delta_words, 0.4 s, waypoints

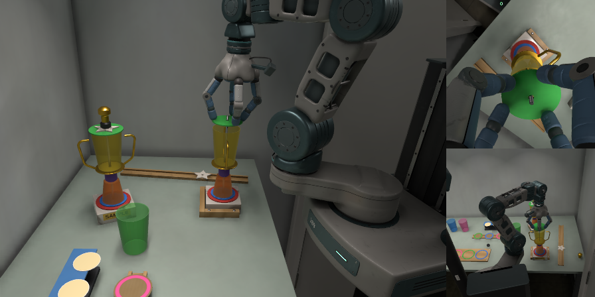R 44 271 815, 0 100 0, -100 0 -6, 58, tips 0 -22 157, 40 0 156, 0 54 158, -35 0 156. Base. Camera 553, 2 41 91, 100 -5 0

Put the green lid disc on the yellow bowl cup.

R down 14 tipaway 0 close 15t500508497i494500498m500484498r508500498
